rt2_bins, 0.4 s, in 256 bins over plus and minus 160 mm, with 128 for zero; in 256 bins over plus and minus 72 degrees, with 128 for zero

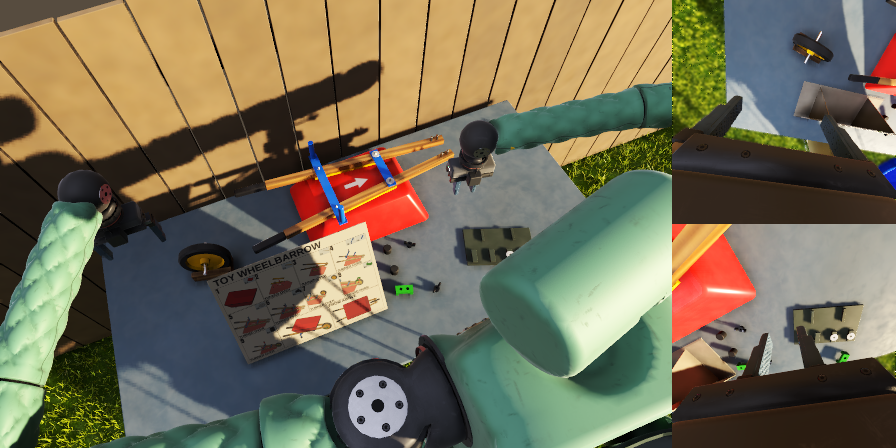R 583 -224 205, 0 0 -100, -21 -98 0, 35. L 628 601 404, 0 0 -100, 0 -100 0, 110. Base. Camera -5 283 1303, 49 -11 -87, -35 -93 -8

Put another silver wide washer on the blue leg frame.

0 56 84 119 128 128 120 173 128 128 128 128 128 128 0 128 128 128
